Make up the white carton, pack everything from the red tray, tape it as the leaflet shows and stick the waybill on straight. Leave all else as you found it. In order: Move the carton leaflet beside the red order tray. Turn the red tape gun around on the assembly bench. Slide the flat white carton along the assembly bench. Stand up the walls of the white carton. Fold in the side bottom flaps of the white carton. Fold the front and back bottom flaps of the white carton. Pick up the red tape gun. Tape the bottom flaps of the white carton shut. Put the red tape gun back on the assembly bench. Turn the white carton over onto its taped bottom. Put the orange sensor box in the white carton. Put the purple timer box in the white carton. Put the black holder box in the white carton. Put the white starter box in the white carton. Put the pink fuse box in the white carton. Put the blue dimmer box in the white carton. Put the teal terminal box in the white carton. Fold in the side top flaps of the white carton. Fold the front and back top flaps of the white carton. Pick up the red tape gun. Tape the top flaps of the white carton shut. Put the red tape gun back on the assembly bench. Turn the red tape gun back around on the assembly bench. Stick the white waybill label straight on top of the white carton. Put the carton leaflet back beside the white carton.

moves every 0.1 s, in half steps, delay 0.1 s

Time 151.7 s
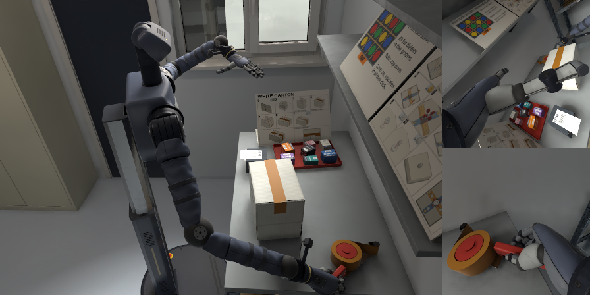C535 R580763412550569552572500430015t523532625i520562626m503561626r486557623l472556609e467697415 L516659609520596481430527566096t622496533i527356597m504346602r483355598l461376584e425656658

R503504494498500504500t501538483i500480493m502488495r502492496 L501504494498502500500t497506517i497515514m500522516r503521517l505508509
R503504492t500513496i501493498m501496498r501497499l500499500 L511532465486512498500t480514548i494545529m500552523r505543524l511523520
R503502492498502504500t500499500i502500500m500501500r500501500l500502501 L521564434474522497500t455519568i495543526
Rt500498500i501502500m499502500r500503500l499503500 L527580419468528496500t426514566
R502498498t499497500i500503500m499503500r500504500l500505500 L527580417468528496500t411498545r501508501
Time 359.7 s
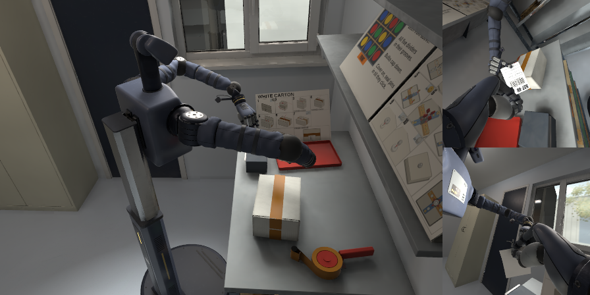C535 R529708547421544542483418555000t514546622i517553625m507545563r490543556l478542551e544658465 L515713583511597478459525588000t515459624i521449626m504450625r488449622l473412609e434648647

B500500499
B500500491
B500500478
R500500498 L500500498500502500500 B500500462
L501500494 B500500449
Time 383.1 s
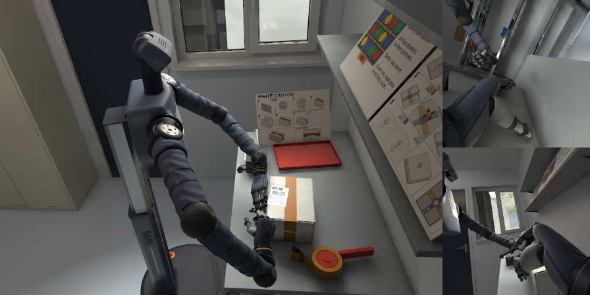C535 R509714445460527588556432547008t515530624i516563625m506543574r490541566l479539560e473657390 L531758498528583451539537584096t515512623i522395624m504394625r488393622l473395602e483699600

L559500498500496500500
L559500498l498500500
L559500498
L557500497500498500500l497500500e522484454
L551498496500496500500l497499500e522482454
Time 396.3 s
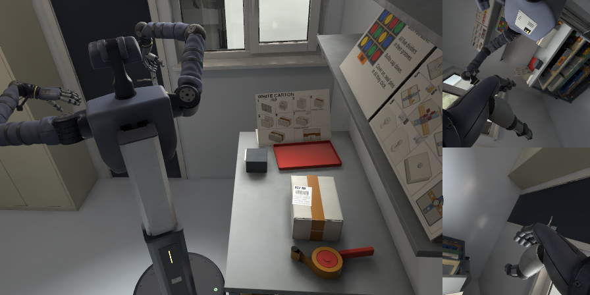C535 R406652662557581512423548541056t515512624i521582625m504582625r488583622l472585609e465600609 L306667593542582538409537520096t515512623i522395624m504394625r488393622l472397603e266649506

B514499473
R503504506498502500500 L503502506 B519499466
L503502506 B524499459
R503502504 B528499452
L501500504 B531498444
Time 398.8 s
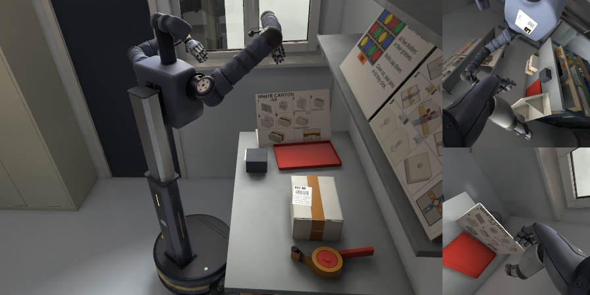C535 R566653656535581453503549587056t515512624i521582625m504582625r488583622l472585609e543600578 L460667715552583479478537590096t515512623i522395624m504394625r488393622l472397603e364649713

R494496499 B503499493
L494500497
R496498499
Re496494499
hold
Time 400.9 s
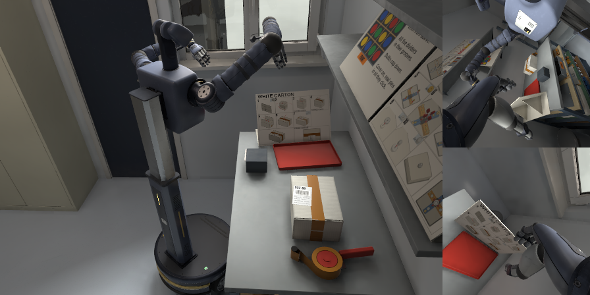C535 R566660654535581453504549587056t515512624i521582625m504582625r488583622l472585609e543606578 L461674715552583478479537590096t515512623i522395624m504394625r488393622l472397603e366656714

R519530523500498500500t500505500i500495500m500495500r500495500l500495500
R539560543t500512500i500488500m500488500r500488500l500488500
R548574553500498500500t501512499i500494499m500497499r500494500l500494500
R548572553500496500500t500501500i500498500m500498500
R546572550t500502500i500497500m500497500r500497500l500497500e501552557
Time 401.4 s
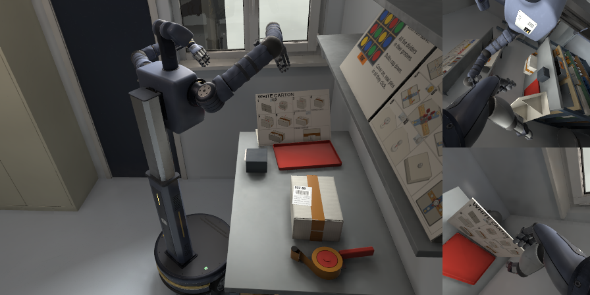C535 R574672663535581453503549587037t516522624i521574625m504575625r488574622l472576609e545616589 L461674715552583478479537590096t515512623i522395624m504394625r488393622l472397603e366656714

R544570548502496498500t500508499i500494500m500496500e497552558 L498500498
R542570548502496498500t502527493i499485497m500492498e492558560
R541572542500496498500t500501500i500499500m500499500e489562555
R530572520t501511497i500493498m500494499
R517570492t499486504i501506502m500501502
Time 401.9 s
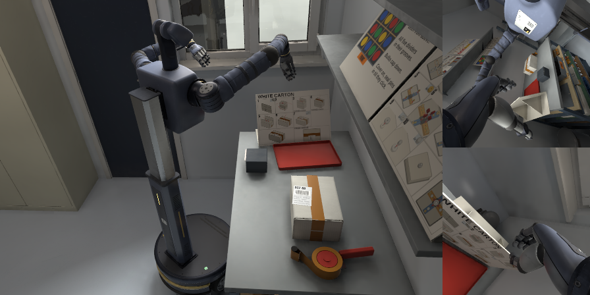C535 R585691675537581454501549587019t516534622i521566624m504569624r488571622l472573609e543631603 L461674715552583478479537590096t515512623i522395624m504394625r488393622l472397603e366656714

R508564473502498498500i500504501m500501501
R500558466
R500548470
R499542478
R499538480
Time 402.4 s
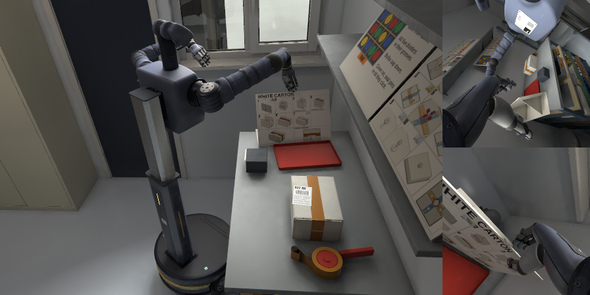C535 R586706668538581455500548587031t515524625i521570625m504570626r488571622l472573609e549635596 L461674715552583478479537590096t515512623i522395624m504394625r488393622l472397603e366656714

R498534482
R502520486
hold
R500500500
R498500502
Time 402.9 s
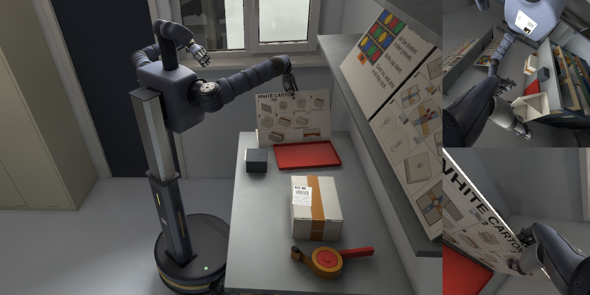C535 R587712665538581455500548587032t515524625i521570625m504570626r488571622l472573609e550637594 L461674715552583478479537590096t515512623i522395624m504394625r488393622l472397603e366656714

Rt500506500i500496500m500495500r500495500l500496500
Rt500507500i500495500r500494500l500495500
Rm500494500r500494500l500495500
Rt500505500i500495500m500494500r500494500l501495500
Rt500505500i500495500m500494500r500494500l501494500
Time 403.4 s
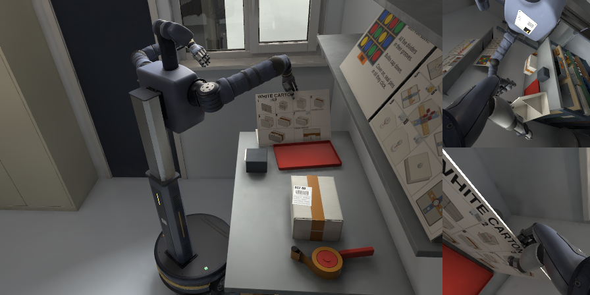C535 R586712666538581455500549587020t515530625i521565625m504564626r488565622l472568609e550637594 L461674715552583478479537590096t515512623i522395624m504394625r488393622l472397603e366656714

Rt500505500i500495500m500494500r500494500l500494500
R500500500t500505500i500495500m500494500r500494500l500495500
Rt500505500i500495500m500494500r500494500l500495500
Rt500505500i500495500m500494500r500494499l500494500
Rt500506500i500495500m500500499r500494499l500494500
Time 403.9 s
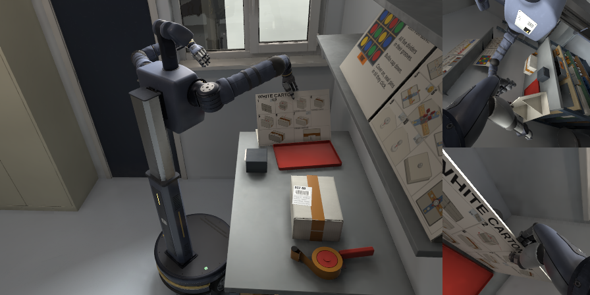C535 R586712666538581455500549587003t515538625i521557626m504555626r488555622l472558609e550637594 L461674715552583478479537590096t515512623i522395624m504394625r488393622l472397603e366656714

Ri500495500r500498499l500495500
Rt500504499i500498500m500497499l500494500
Rt502520492i499492496m500492498r500496498
Rt504535481i499483491m501488495r501495498l501497499
Rt507545471i499478488m501487493r501494497l502496498
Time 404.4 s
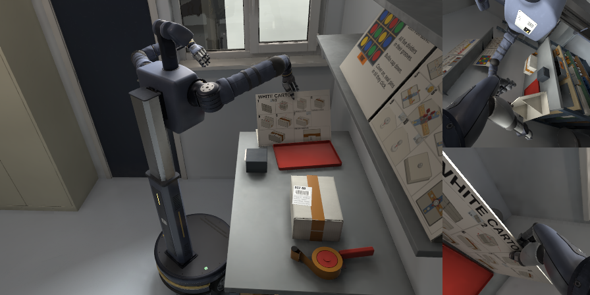C535 R586712665538581455500549587000t515540625i521553625m504553626r487553622l471553610e550637594 L461674715552583478479537590096t515512623i522395624m504394625r488393622l472397603e366656714

hold
Rt505543472i495480489l501497499
Rt506542473i498479489l502497499
Rm502487493
hold
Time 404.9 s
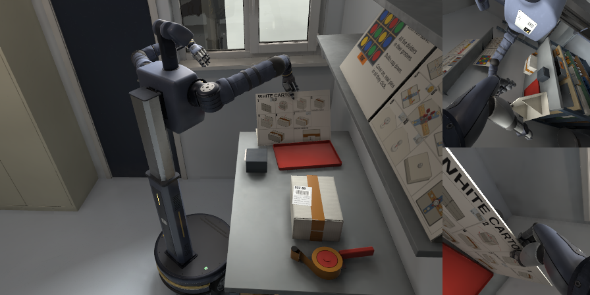C535 R586712666538581455499549587000t516541624i522553625m506553625r488553621l472552610e550637594 L461674715552583478479537590096t515512623i522395624m504394625r488393622l472397603e366656714

R500498500
R500490500
R500476500
R500458500
R498446498
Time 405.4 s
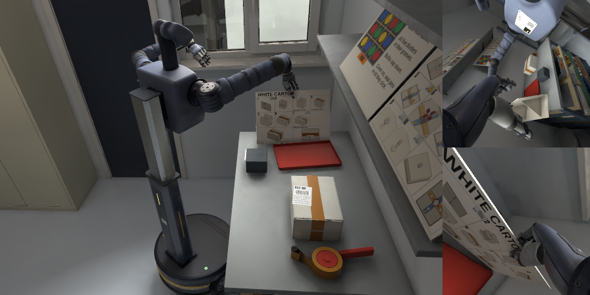C535 R586708666538581455500549587000t517542624i522554625m508553625r488551620l474550609e550635593 L461674715552583478479537590096t515512623i522395624m504394625r488393622l472397603e366656714

R498434500i497477488m497486493r500498499l499499500
R498428500
R500426500
R500428500
R500428500m496486492
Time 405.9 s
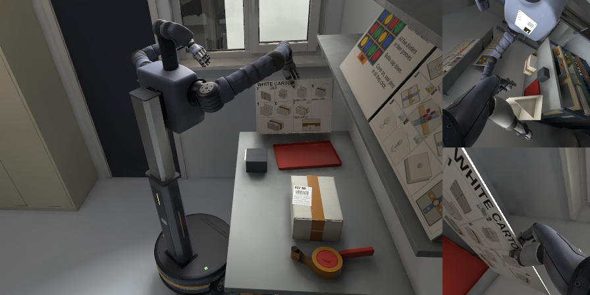C535 R586688666538581455500548588000t518542624i522554625m509552625r488550620l473549609e549628591 L461674715552583478479537590096t515512623i522395624m504394625r488393622l472397603e366656714

R498428500
R498428500e487470504
R498426500e483468504
R498426498m500487493r500500501e485472508
R498432500e485478508
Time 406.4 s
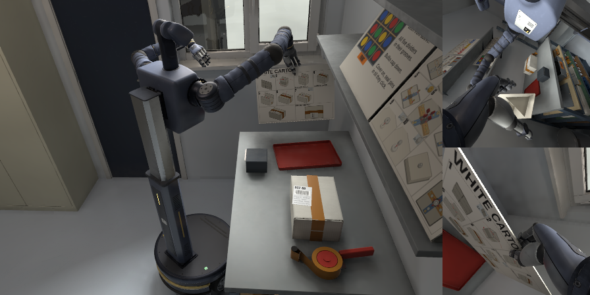C535 R586671665538581455500548588000t517542624i522554625m506552625r488550620l473549609e546621592 L461674715552583478479537590096t515512623i522395624m504394625r488393622l472397603e366656714

R500456500e489486507
Rm497486492r501497499e495494505
hold
hold
R469500488498508502500
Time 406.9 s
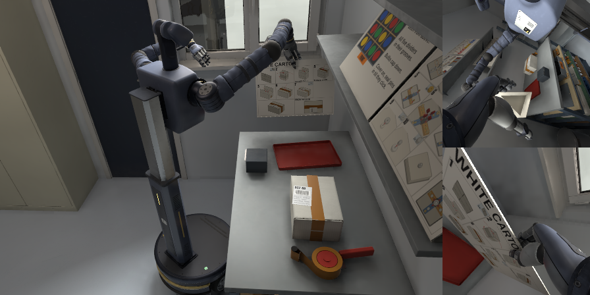C535 R586666665537581455501548587000t518542624i522554625m504551625r489549620l473549609e545619592 L461674715552583478479537590096t515512623i522395624m504394625r488393622l472397603e366656714

R439500476496516501500t503541474i497476487m501488493
R425498468496518501500
R425498468498518504500e498470469
R429498471498518504500e495472473
R429500473496518503500e493476479
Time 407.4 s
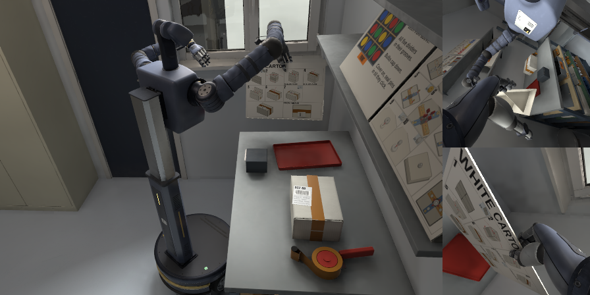C535 R569666658529581448512550585000t517542624i521555625m504551625r489549620l473549609e545612584 L461674715552583478479537590096t515512623i522395624m504394625r488393622l472397603e366656714

R429502473496518503500e492478481
R435500473496518503500e492480483
R458498482498512502500e495488491
R483498492e498496498
Re500500500
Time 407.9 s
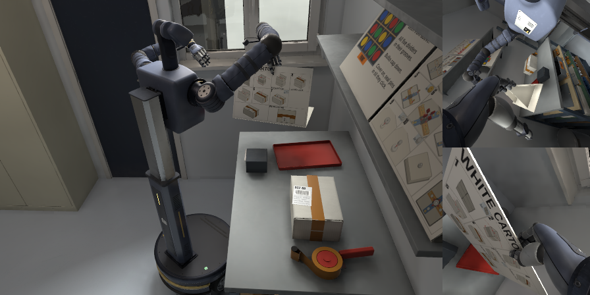C535 R555667653521580444521552582000t517542624i521555625m504551625r489549620l473549609e543608581 L461674715552583478479537590096t515512623i522395624m504394625r488393622l472397603e366656714

L502500500
hold
hold
hold
R496496501t502541474
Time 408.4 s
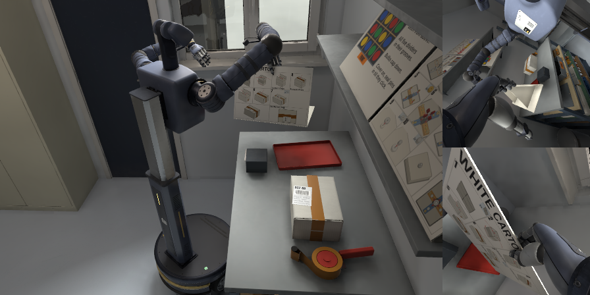C535 R555667653521580444521553582000t517542624i521555625m504551625r489548620l473549609e544608581 L461674715552583478479537590096t515512623i522395624m504394625r488393622l472397603e366656714

hold
hold
hold
B500500498
B500500493
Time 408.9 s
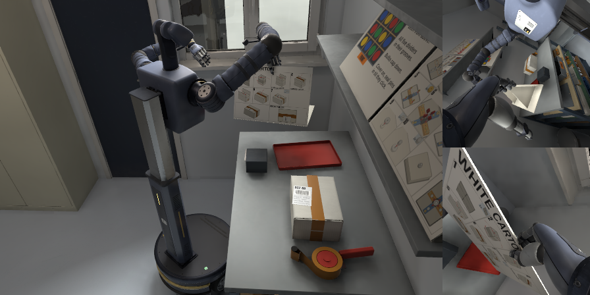C535 R555667653521580444521553582000t517542624i521555625m504551625r489548620l473549609e543608581 L461674715552583478479537590096t515512623i522395624m504394625r488393622l472397603e366656714

B500500484
B500500475
R502500496 B500500466
R503500494 L504500497 B500500459
B500500452
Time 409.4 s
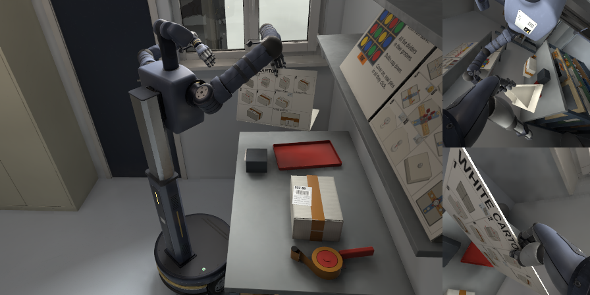C535 R562667637514580442531553579000t517542624i521555625m504551625r489548620l473549609e542608569 L476674710549583472490537592096t515512623i522395624m504394625r488393622l472397603e379656719

B500500445
B500500438
R500498498 L500498498 B500500433
Rt501540474 B500500428
R501498496 B500500424
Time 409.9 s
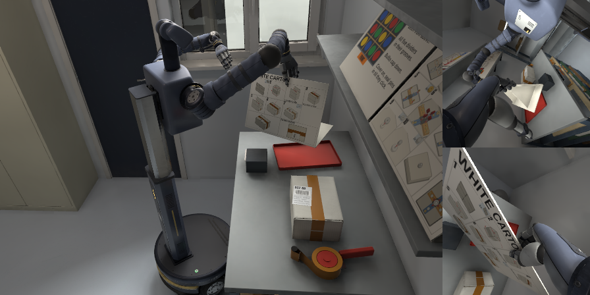C535 R571667602500580440549553570000t517542624i521555625m504551625r489548620l473549609e536608542 L505674694541583461512537592096t515512623i522395624m504394625r488393622l472397603e412656726

B500500420
B500500418
B500500416
B499500416
B499500416
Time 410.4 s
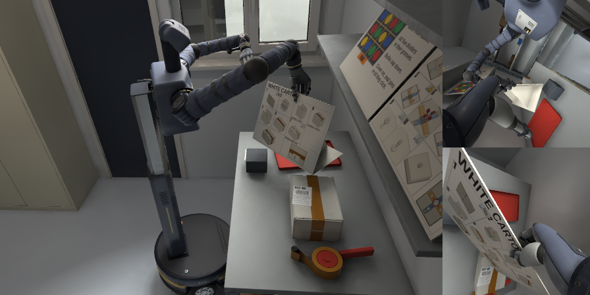C535 R569667557481580443568553552000t517542624i521555625m504551625r489548620l473549609e517608511 L534674664527583451539537584096t515512623i522395624m504394625r488393622l472397603e455656724

B500500416
B500500417
B500500420
B500500425
B500500429
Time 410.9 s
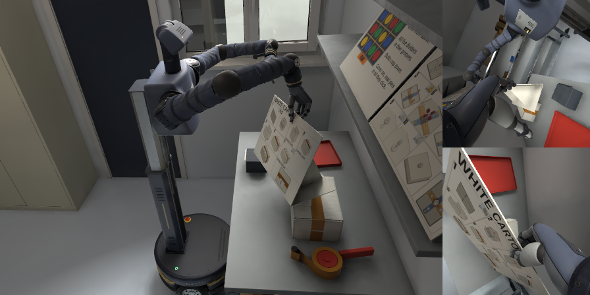C535 R556667519467580450579553532000t517542624i521555625m504551625r489548620l473549609e491608487 L551674632513583445560537570096t515512623i522395624m504394625r488393622l472397603e494656709

B500500434
B500500439
B500500446
B500500453
R499498504 B500500461
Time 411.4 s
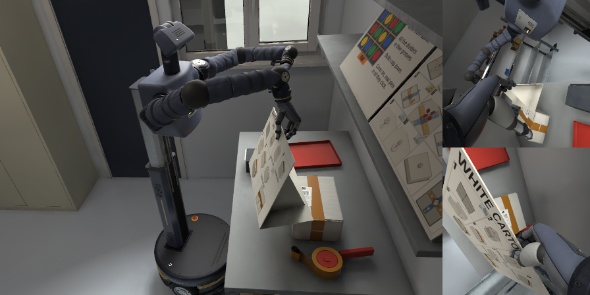C535 R537667491456580459584553513000t517542624i521555625m504551625r489549620l473549609e468608475 L558674602500583444575537555096t515512623i522395624m504394625r488393622l472397603e519656691

Rt500540475i498475487 L499500504 B500500469
R501496504 B500500477
R501496504 B500500485
R501498504 L499500504
hold
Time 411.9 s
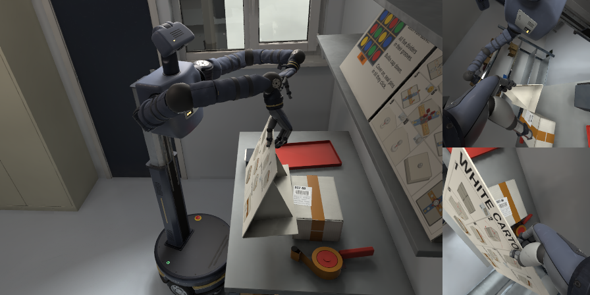C535 R532667485454580462585553508000t516542624i520555625m504551625r489548620l473549609e460608472 L559674594497583444578537550096t515512623i522395624m504394625r488393622l472397603e527656683

hold
hold
hold
hold
R487516494505500507500
